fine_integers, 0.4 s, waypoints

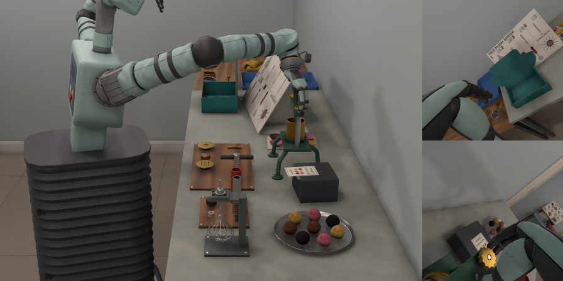R 599 -398 219, -1 0 -100, -2 -100 0, 34, tips 12 16 105, 17 63 105, 3 63 105. L 294 400 389, 0 0 -100, -100 0 0, 81, tips 13 10 103, 18 -89 104, 3 -90 105. Base. Camera -130 -1968 827, 25 89 -39, 96 -28 -1
59932,-39801,21943,-31412,391,96,3409,1190,1593,10450,1739,6266,10544,325,6258,10536,29411,39971,38950,22195,-22193,1,8060,1268,1033,10331,1783,-8903,10426,345,-8952,10525,0,0,0

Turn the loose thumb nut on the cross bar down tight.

59734,-39882,21917,-29871,-9458,-6,3421,1244,1586,10451,1760,6326,10545,321,6237,10540,29327,39840,39014,22203,-22198,-1,8060,1269,1033,10331,1783,-8903,10426,345,-8952,10525,0,-4,0
